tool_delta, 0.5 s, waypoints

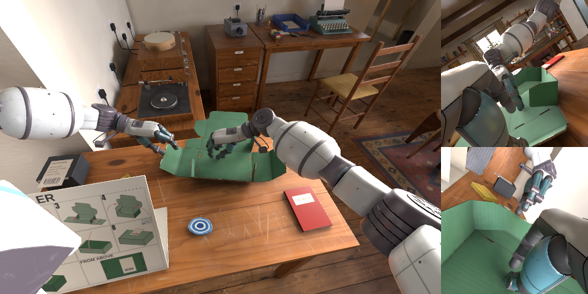R -21 631 517, -34 94 2, -94 -34 7, 0, tips 22 44 153, 24 72 155, 8 54 93. L -206 579 506, 52 85 -3, -85 52 5, 29, tips 21 -24 153, 22 -92 155, 8 -55 93. Base. Head 29 48. Camera 1439, 0 75 66, 100 0 0

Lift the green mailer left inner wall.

R501493516500500500522t498476504i500500500m500500500 L498533503491501501495t501497500i499500500m500501499 B500500500 E499499
